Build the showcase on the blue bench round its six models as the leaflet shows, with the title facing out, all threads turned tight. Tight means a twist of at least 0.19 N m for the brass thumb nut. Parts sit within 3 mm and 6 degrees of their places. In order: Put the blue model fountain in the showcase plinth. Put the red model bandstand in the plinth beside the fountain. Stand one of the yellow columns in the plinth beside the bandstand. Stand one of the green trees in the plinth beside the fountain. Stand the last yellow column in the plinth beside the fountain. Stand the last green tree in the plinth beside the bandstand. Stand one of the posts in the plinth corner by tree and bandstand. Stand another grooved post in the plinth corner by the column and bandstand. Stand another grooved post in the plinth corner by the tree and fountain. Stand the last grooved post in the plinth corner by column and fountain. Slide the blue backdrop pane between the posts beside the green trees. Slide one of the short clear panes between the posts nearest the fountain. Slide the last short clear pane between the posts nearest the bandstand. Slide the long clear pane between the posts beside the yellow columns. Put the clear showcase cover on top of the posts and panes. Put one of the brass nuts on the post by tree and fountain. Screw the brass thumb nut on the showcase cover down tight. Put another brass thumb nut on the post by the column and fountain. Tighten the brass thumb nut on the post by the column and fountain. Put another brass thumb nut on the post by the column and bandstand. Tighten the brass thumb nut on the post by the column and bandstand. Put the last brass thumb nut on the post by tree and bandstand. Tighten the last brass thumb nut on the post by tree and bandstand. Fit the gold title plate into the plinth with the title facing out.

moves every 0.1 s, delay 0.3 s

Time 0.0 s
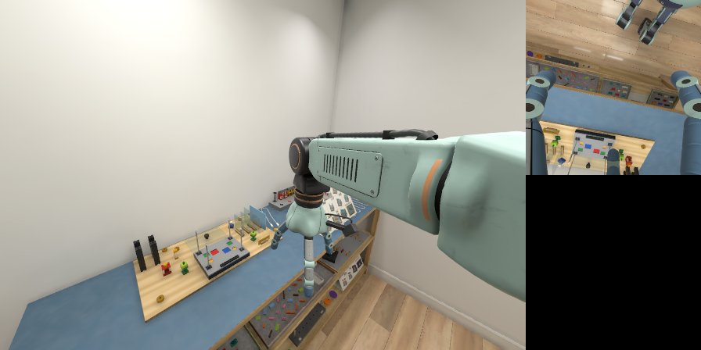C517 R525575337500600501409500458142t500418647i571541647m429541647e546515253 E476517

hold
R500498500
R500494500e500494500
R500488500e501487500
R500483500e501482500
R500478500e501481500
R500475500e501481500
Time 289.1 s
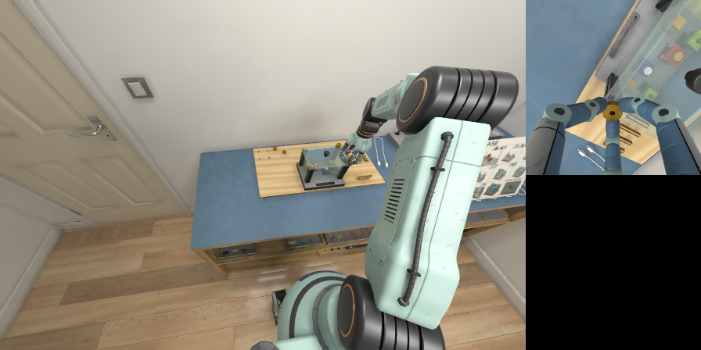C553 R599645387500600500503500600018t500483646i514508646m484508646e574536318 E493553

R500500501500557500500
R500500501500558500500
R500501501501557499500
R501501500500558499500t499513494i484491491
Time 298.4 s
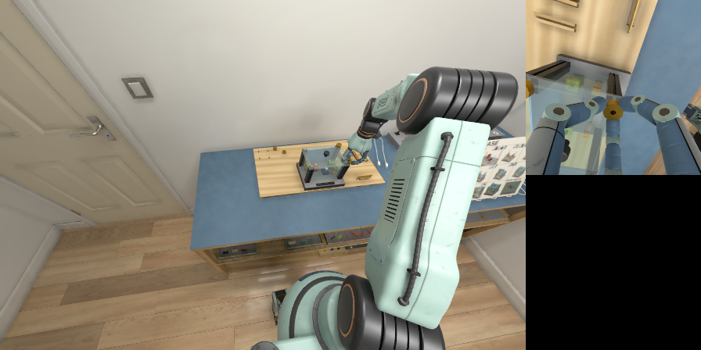C553 R599645386500600500491500400021t500481647i516508647m484509647e574536318 E493553

R500500500500445501500
R500500500500445501500m499501500
R500500500500445500500t500499500i501501500
R500500500500445500500i501501500
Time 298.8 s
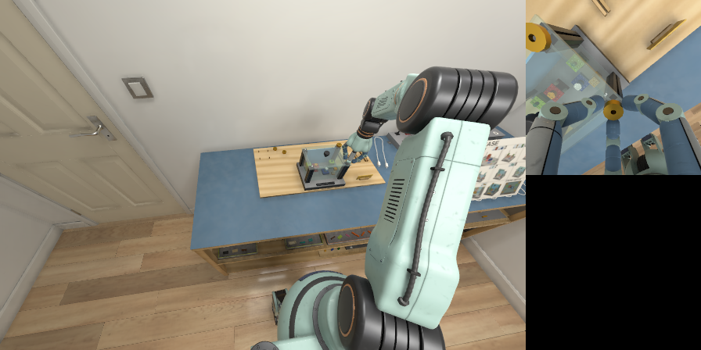C553 R599645386500600500560500420027t500478647i518510647m481510647e574536318 E493553

R500500500500444501500i501501500
R500500500500445501500
R500500500500445500500
R500500500500445500500
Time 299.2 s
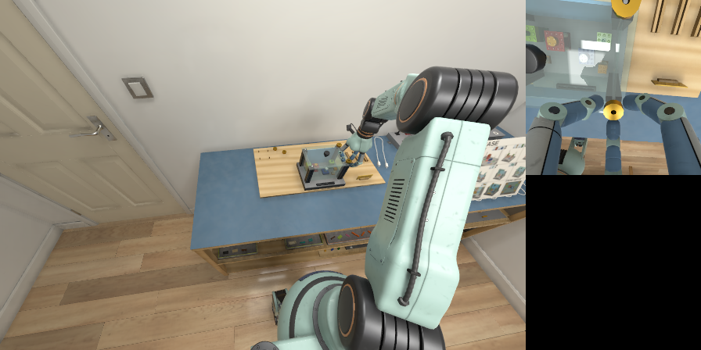C553 R599645386500600500600500491029t500478647i519511647m481511647e574536318 E493553

R500500500500444500500
R500500500500446501500
R500500500500445501500
R500500500500445500500
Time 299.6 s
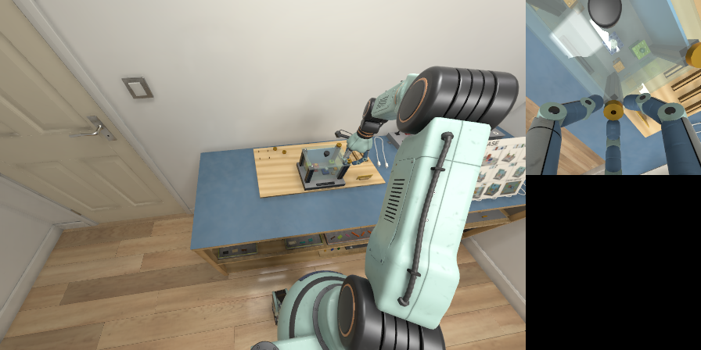C553 R599645386500600500574500568029t500478647i520511647m481511647e574536317 E493553

R500500500500445500500
R500500500500445500500
R500500500500445500500
R500500500500446500500
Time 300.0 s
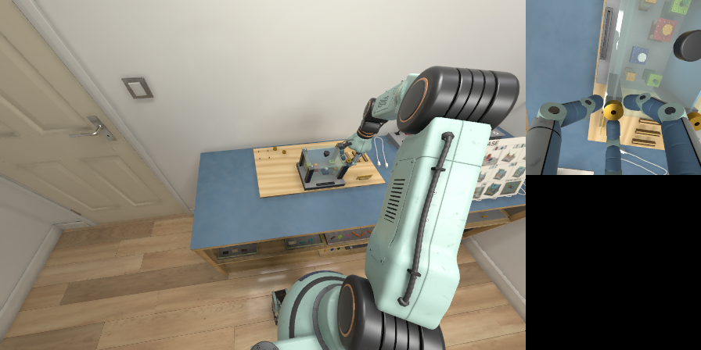C553 R599645386500600500500500600029t500478647i520511647m481511647e574536317 E493553

R500500500500445500500
R500500500500445500500
R500500500499445500500
R500500500499446500500
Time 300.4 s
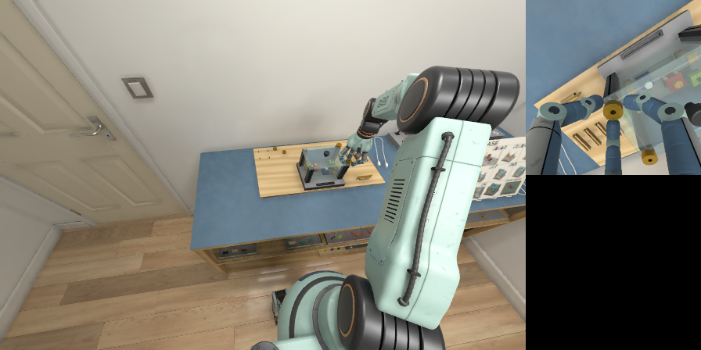C553 R599645386500600501426500568029t500478647i520511647m481511647e574536317 E493553

R500500500500445501500
R500500500500445501500
R500500500500445500500
R500500500500445500500
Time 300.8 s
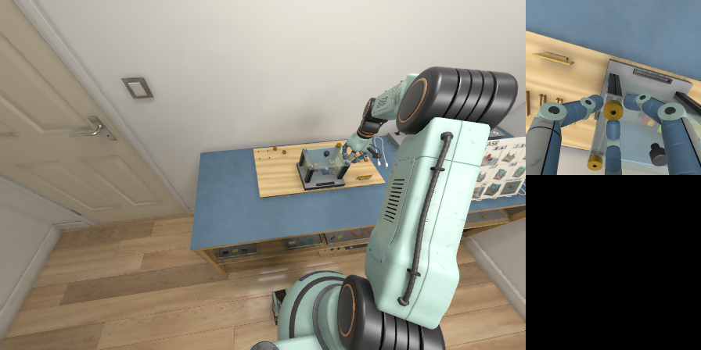C553 R599645386500600500400500491029t500478647i520511647m481511647e574536318 E493553

R500500500500449500500
R500500500500468500500
hold
R500500500500498500500
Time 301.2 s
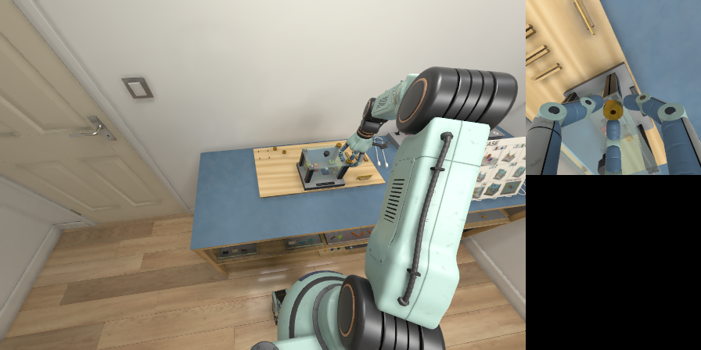C553 R599645386500600500438500422029t500478647i520511647m481511647e574536318 E493553

hold
hold
R500499500500501500500t500505500i496497500m504498500
R500499500500503500500
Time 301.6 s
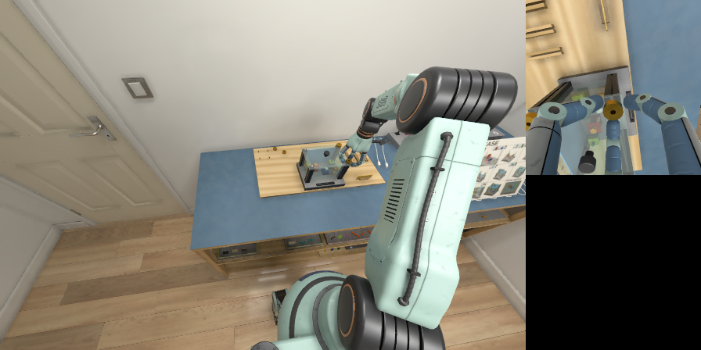C553 R599645386500600500446500416029t500478647i520511647m480511647e574536318 E493553

R500499501500505500500t500505500i495497500m504498500
R500500501500507500500t500501500i495497500m505497500
R500500500500512500500t500503499i496498498m504497498
R500500500500521500500t500508496i489494494m510494494
R500501500500536500500t500514493i483492490m516490490
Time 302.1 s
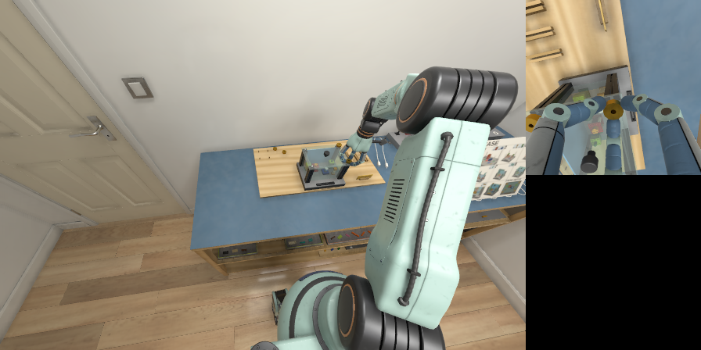C553 R599645387500600500442500419022t500482647i517509647m483510647e574536318 E493553

R500500500501549500500t500515493i482491489m517489490
R500500500500555500500
R500499500500557500500i482491490m516490491
R500499500500558499500m516491491
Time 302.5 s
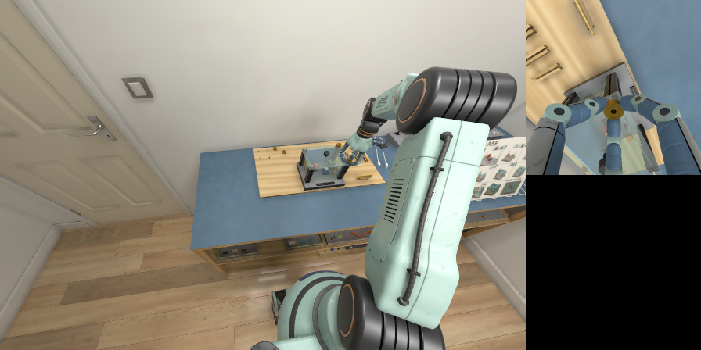C553 R599645387500600500413500450019t500483646i516508646m485509646e574536317 E493553

R500500500500558499500
R500500500500557500500
R500499500500557500500
R500499500500556500500
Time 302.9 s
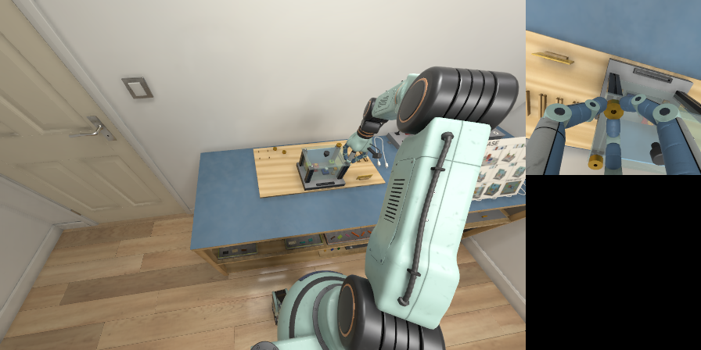C553 R599645387500600500406500533018t500483646i515508646m485508646e574536318 E493553

R499500500500557500500
R499500500500557499500
R500499500500557499500
R500499500500557500500
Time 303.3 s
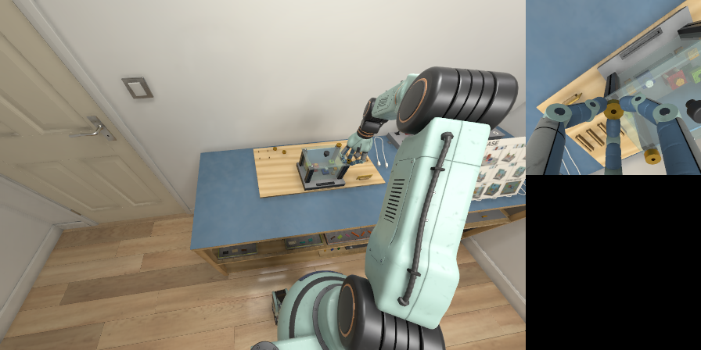C553 R599645386500600500464500593018t500483646i515508646m485508646e574536318 E493553

R500500500500557500500
R500500501500558500500
R499499501500558499500
R500499501500557499500
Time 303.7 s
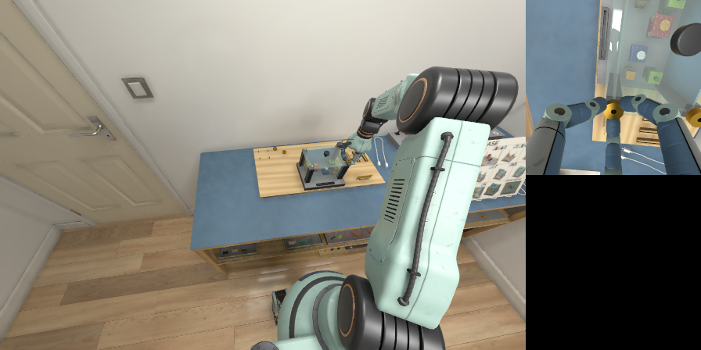C553 R599645386500600500547500588018t500483646i515508646m485508646e574537318 E493553

R500500501501557499500
R500500501501557499500
R500499501500557500500
R500499501500556500500
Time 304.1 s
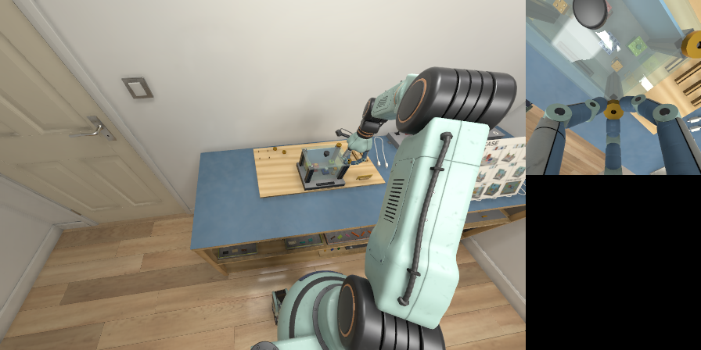C553 R599645386500600499598500521018t500483646i515508646m485508646e574536318 E493553

R501500500500557499500
R501500500500558499500
R500499500500557500500
R500499500500558500500
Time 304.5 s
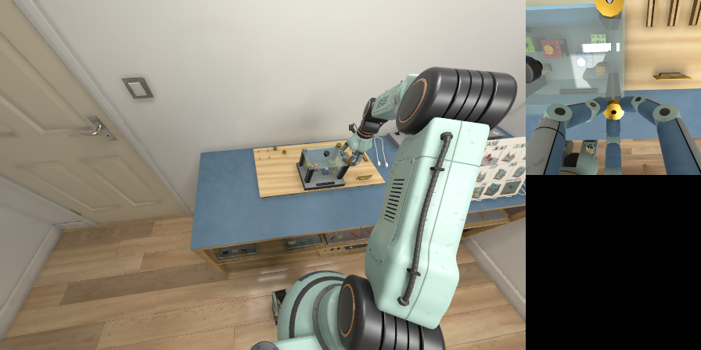C553 R599645386500600500580500440018t500483646i515508646m485508646e574537318 E493553

R501500500500553499500
R500500500500533499500
hold
R501499500500502500500
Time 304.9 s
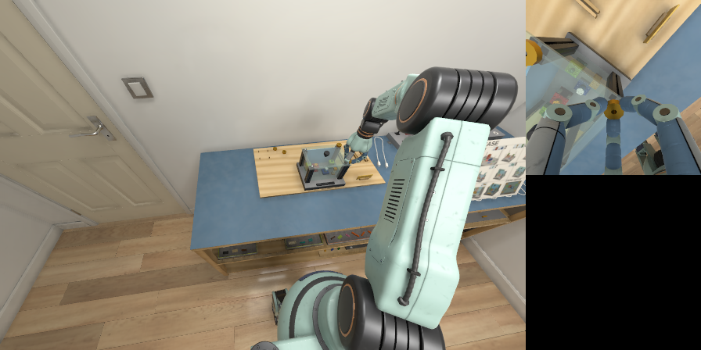C553 R599645387500600500507500400018t500483646i515508646m485509646e574537318 E493553

hold
hold
R500500500500498500500t500510495i486493492m513493493
R500500500500493500500t500503499i495497498m504498498
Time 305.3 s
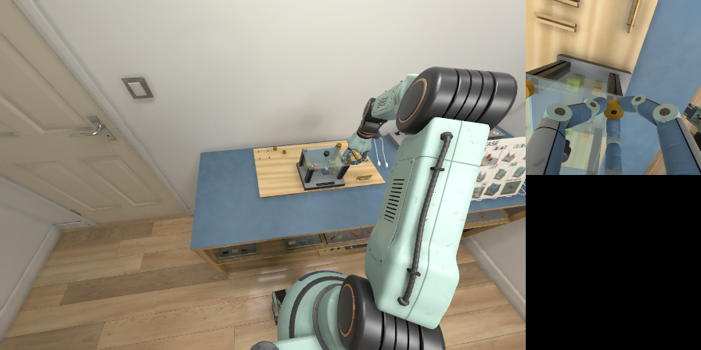C553 R599645387500600500487500401018t500483646i515508646m485509646e574537318 E493553

R500499500500474500500t500499500i501500500m499501500
R500499500500455500500t500497500i503501500m498502500
R500500500500447501500t500496500i504501500m497502500
R500500500500445501500
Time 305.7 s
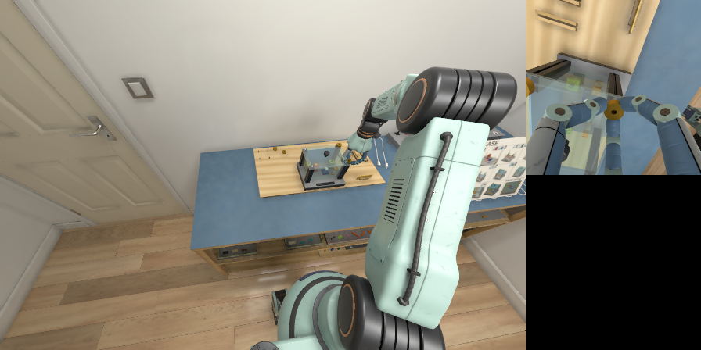C553 R599645387500600500497500400020t500483646i515509647m484509647e574536318 E493553

R500500500500445500500i502501500
R500500500500446500500t500498500
R500500500500445500500
R500500500500444501500
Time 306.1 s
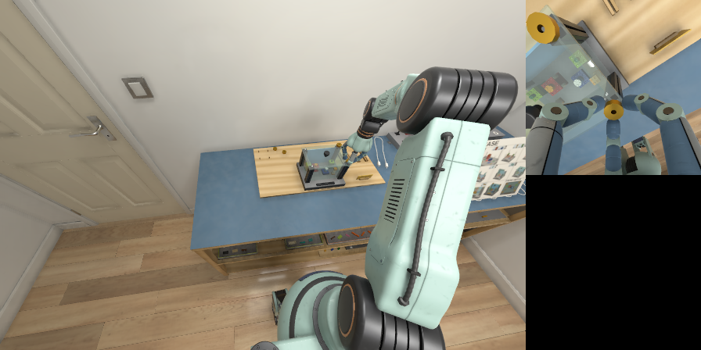C553 R599645387500600500569500428027t500479647i519510647m481511647e574536318 E493553

R500500500500445501500
R500500500500445500500
R500500500500444500500
R500500500500445500500
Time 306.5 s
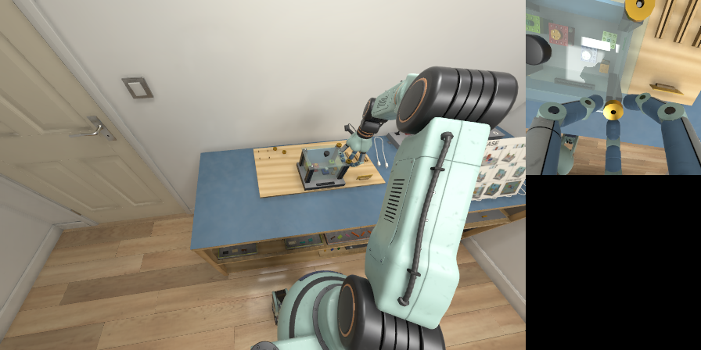C553 R599645387500600500600500501029t500477647i520511647m481511647e574536318 E493553

R500500500500445500500
R500500500500445501500
R500500500499445501500
R501500500500445500500
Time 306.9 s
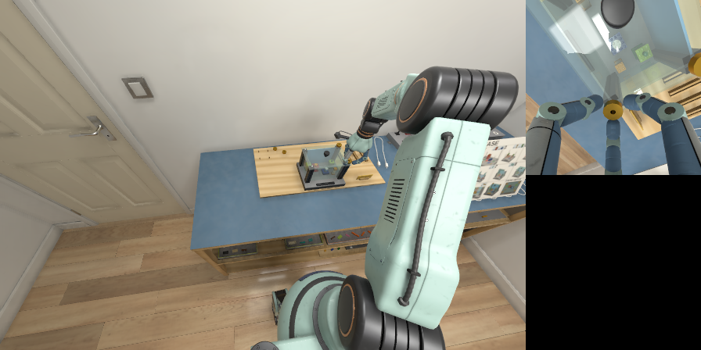C553 R599645387500600500566499575029t500477647i520511647m481511647e574536317 E493553

R500500500500445500500
R500500500500445500500
R500500500500445500500
R500500500500446500500
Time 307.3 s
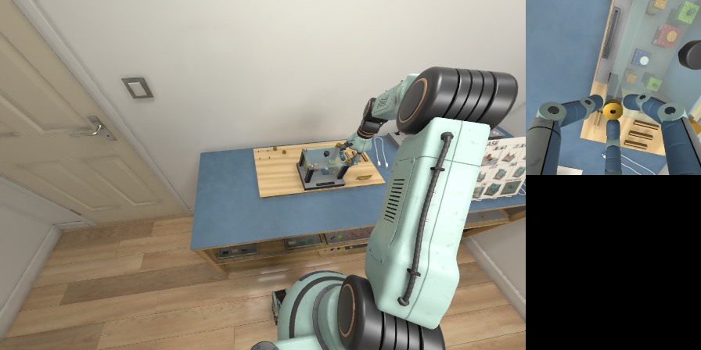C553 R599645387500600500489500599029t500477647i520511647m481511647e574536317 E493553

R500500500500445500500
R500500500500444500500
R500500500500444500500
R500500500500446500500
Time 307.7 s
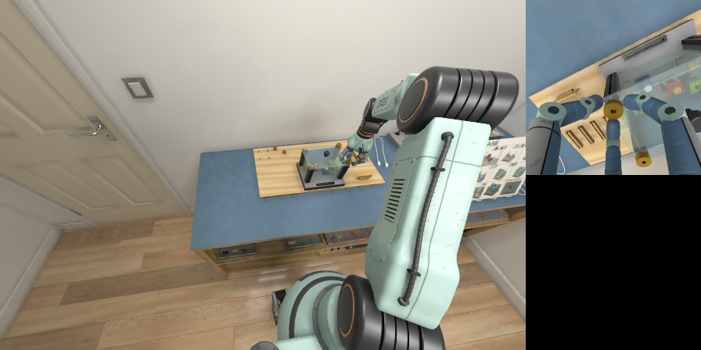C553 R599645387500600500420500560029t500477647i520511647m481511647e574536317 E493553

R500500500499445500500
R500500500499445500500
R500500500500445501500
R500500500500449501500
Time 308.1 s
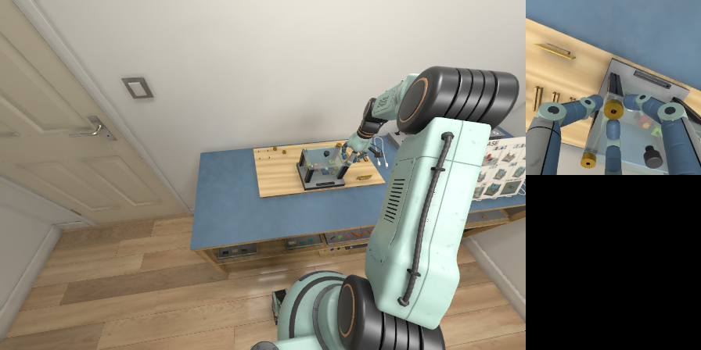C553 R599645387500600500402500481029t500477647i520511647m481511647e574536318 E493553

R500500500500469500500
R500500500500488500500
hold
hold
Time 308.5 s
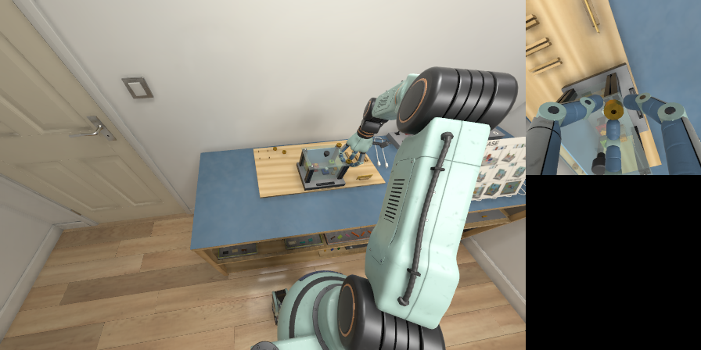C553 R599645387500600500443500418029t500477647i520511647m481511647e574537318 E493553

R500500500500502500500t500505500i495498500m505498500
R500500500500503500500
R500500500500504500500t500505500i495497500m505497500
R500500499500507500500t500505500i495497500m500499500
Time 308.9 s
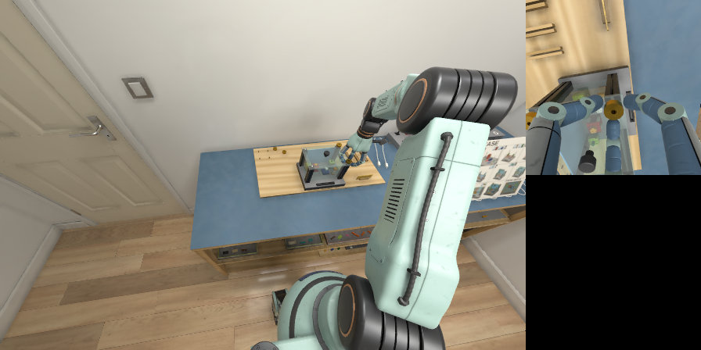C553 R599645387500600500446500416029t500477647i520511647m481511647e574537318 E493553

R500500500500513500500t500501500i498499499m502498499
R500500500500521500500t500506497i491496495m509495495
R500501500500536500500t500511494i485492491m516491491
R500500500500549499500t500510495i487493493m514492493
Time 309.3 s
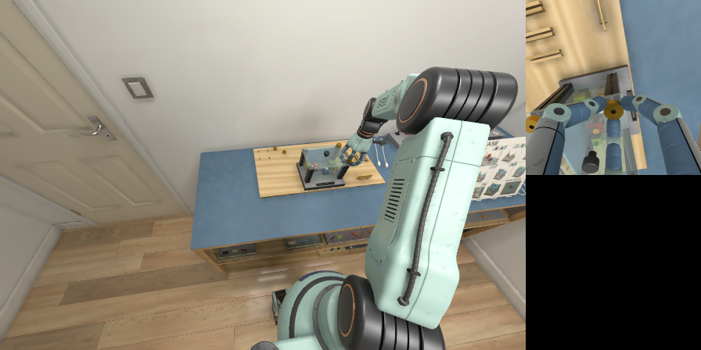C553 R599645386500600500439500421021t500482647i516509648m483510647e574536318 E493553

R500500500500555499500t500510495i486493493m514492493
R500500500500558500500t500511495i485492492m515491492
R500500500500557500500t500513494i483492491m516490491
R500500500500558500500t500513493i482491489m517489490
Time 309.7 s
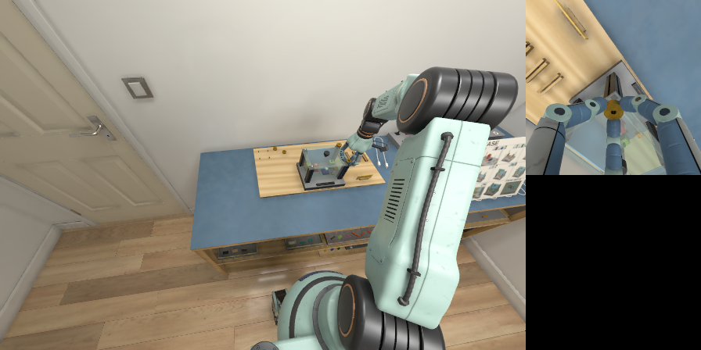C553 R599645386500600500405500469019t500483646i515508646m485509646e574536318 E493553

R500499499500558499500
R500499500500557499500i482491490
R499500500500557500500
R500499500500557500500
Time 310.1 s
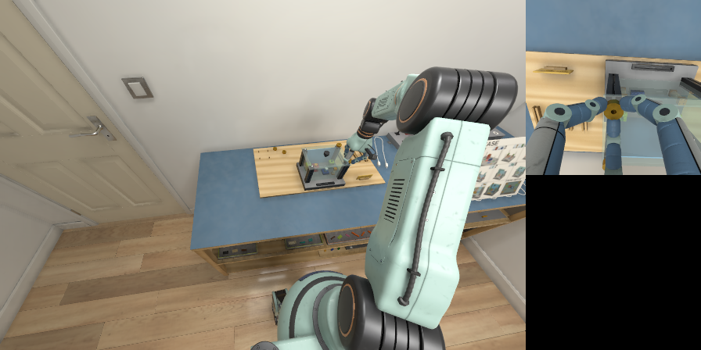C553 R599645386500600500415500553018t500483646i515508646m485509646e574536318 E493553

R500499500500558500500
R500499500500558500500
R500499500500558499500
R500500500500558499500
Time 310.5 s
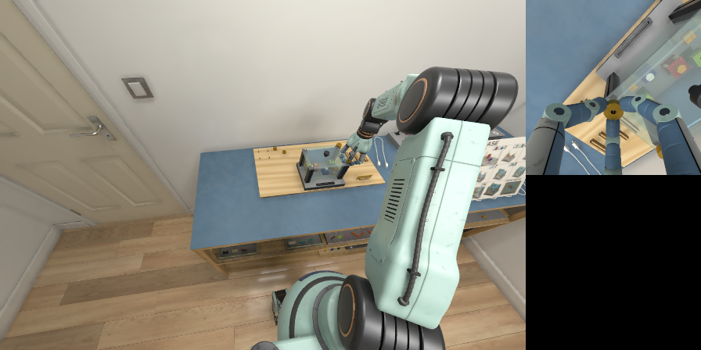C553 R599645386500600500484500599018t500483646i515508646m485508646e574537318 E493553

R499499500500557500500i482492490m517491491
R500499500500557500500
R500500500500557499500
R500499500500557499500
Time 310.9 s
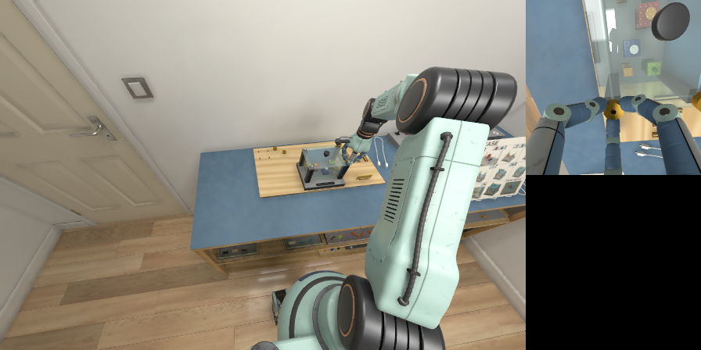C553 R599645386500600500565500576018t500483646i515508646m485508646e574537318 E493553

R500499500501558500500
R500500500501558500500
R500499500500557500500
R500499500500557500500
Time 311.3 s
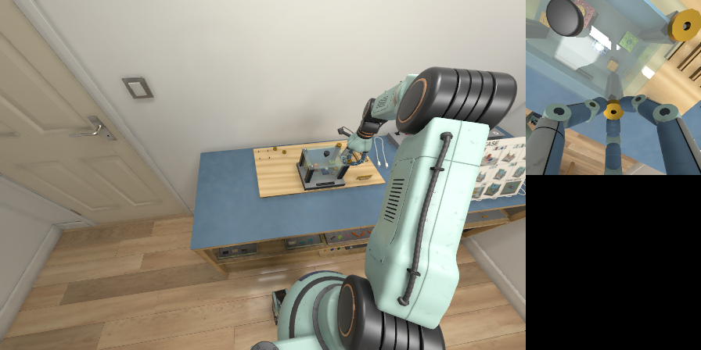C553 R599645386500600500600500499018t500483646i515508646m485509646e574536318 E493553

R500500500500556499500
R500499500500556499500
R500499500500558500500
R500500500500554500500
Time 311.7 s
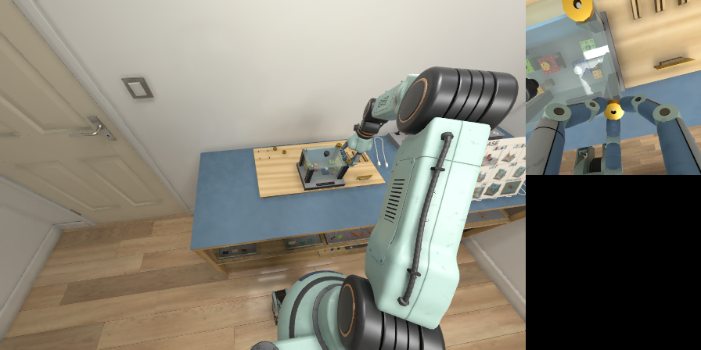C553 R599645386500600500564500423018t500483646i515508646m485509646e574536318 E493553

R500500500500534500500
hold
hold
R500499500500500500500
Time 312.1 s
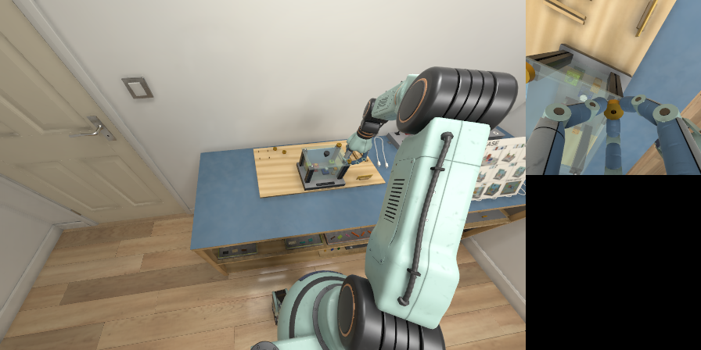C553 R599645386500600500490500400018t500483646i515508646m485509646e574537318 E493553

hold
Rt500510496i486494493m513493493
R500499500500498500500t500503499i495498498m505498498
R500499500500493500500t500499500i501500500m499500500
R500500500500475500500t500497500i503501500m497501500
R500500500500456500500t500496500i503502500m497502500
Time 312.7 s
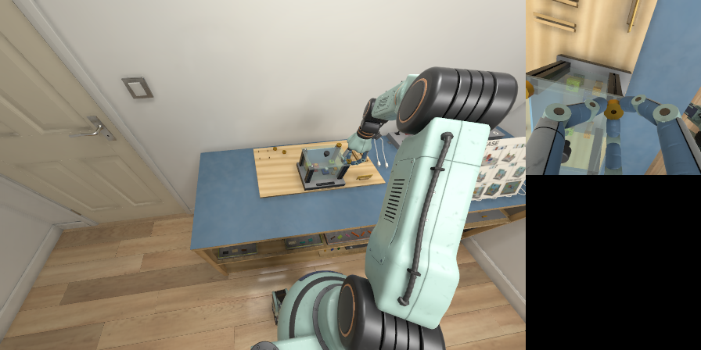C553 R599645386500600500487500401019t500483646i515508646m485509646e574537318 E493553

R500500500500447500500
R500500500500446500500t500499500m498502500
R500500500500445500500t500499500i501501500
R500500500500444501500
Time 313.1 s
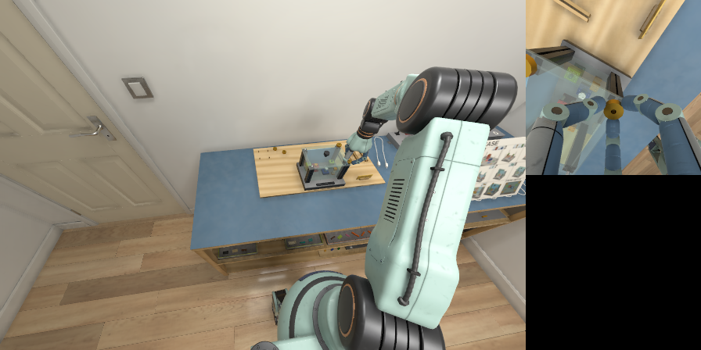C553 R599645387500600500533500406026t500479646i518510647m482510647e574537318 E493553

R500500500500446501500t500499500
R500500500500446500500
R500500500500446500500t500499500
R500500500500446501500
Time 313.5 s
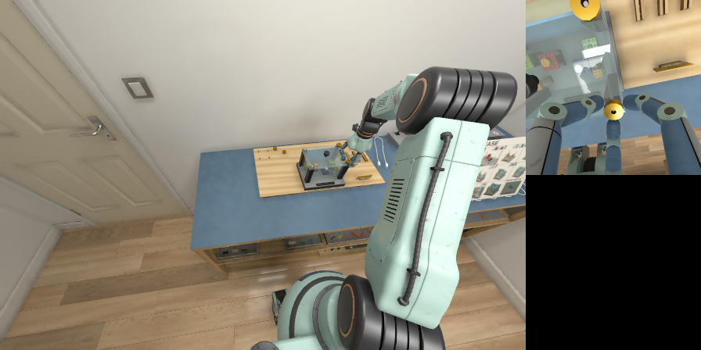C553 R599645387500600500592500461029t500478646i519511647m480511647e574536318 E493553

R501500500500444501500
R501500500500446500500
R500500500500445500500
R499500500500445500500
